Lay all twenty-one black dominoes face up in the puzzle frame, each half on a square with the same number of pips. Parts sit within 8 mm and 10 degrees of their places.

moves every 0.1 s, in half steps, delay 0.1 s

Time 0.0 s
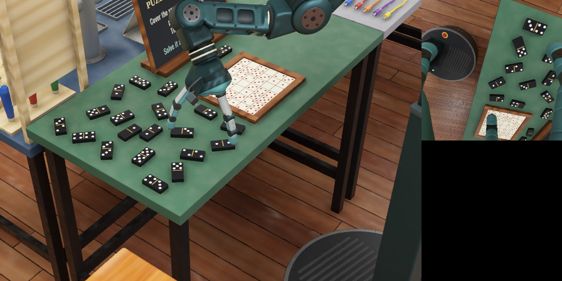C540 R498738559500600500438500578148t500416653i573542653m427542653e551684588

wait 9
R502502504500502500500
R515512522500514500500t500506500i495497500m505497500
R529526547500528500500t500512500i490494500m510494500
R551540575500542500500t500511500i490494500m510494500
R567548591500550500500t500509500i491495500m509495500
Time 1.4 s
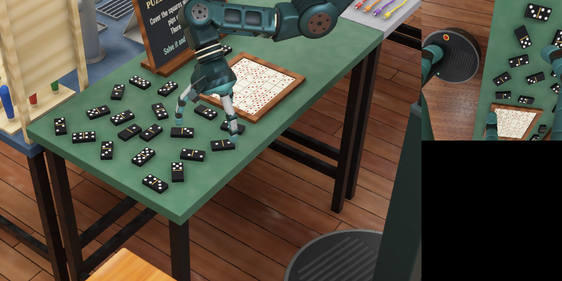C540 R503743569500600500454500589130t500427653i563537653m437537653e560692595

R581550591500552500500t500506500i491495500m509495500
R590546584500552500500t500505500i491495500m509495500
R599540577500550500500t500505500i491495500m509495500
R600532569502546500500t500507500i491495500m509495500
R582522551502536500500t500508500i490494500m510494500
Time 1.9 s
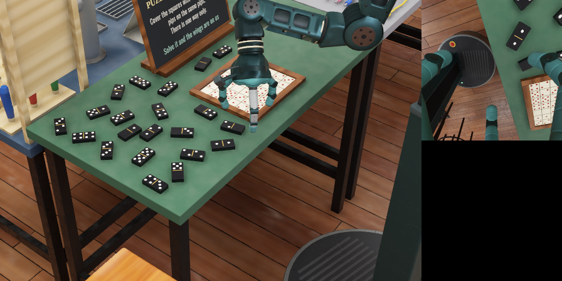C540 R527754591500600499499501600103t500436653i550529653m450529653e593706603

R558514532502526500500t500508500i490494500m510494500
R530508515502514500500t500508500i490494498m510494498
Rt500508500i490494493m510494493
Rt500508500i490494488m510494488
Rt500510498i490494486m510494486
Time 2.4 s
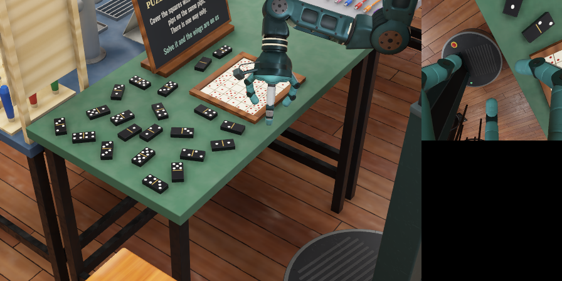C540 R535756596500600500512500599069t500449653i533519646m467519646e602707603

R500500500t500512492i496498493m503498493
Rt500512488i497498495m503498495
Rt500511486
Rt500512496i492495495m509495495
Rt500498502i500500499m501500500
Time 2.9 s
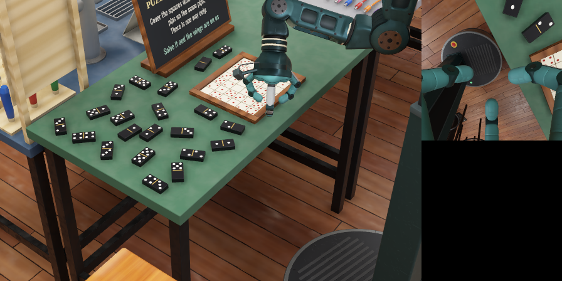C540 R535756596500600500512500599044t500469639i526515636m474515636e602707603

Rt500499499i501501501
Rt500503497i495497498m504497498 B501500505
Rt500513493i486492492m514492491 B502500514
Rt500500498i502501501m498501501 B504500526
B506500536
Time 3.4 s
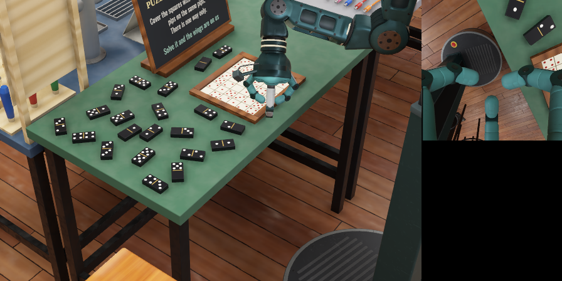C540 R535756593500600500508500600027t500475636i517510632m483510632e601707603

B508500545
B509500553
R500500498m498501500 B510501561
B511501567
B512501572
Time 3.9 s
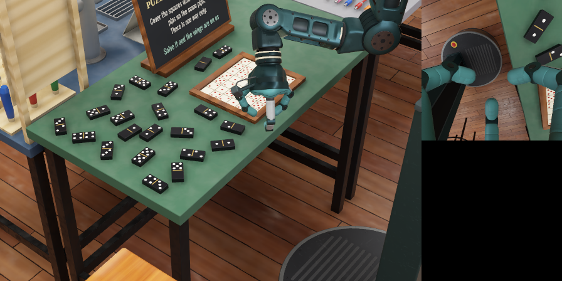C540 R531756579500600500487500599046t500469637i526515636m473515636e594707602

B513501576
B514501579
B514501581
B513501581
B513501579
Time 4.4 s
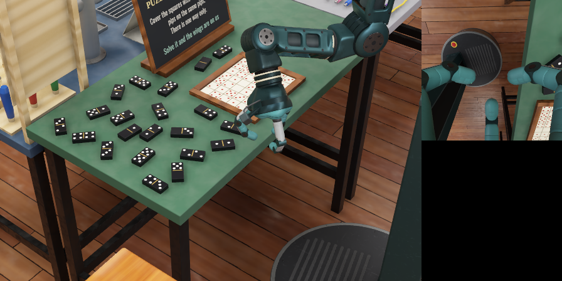C540 R532756558500600500459500591046t500469637i527515636m473516636e586707599

B513501577
B512501573
B511501567
B510501560
B509501552
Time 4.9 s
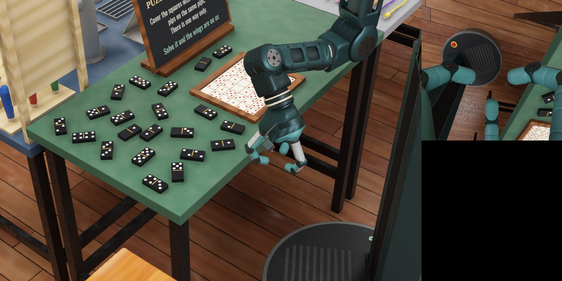C540 R538756541500600500436500577046t500469637i527515636m473516636e579707594

B508501544
B506500535
B504500525
R500500502 B502500515
B501500504
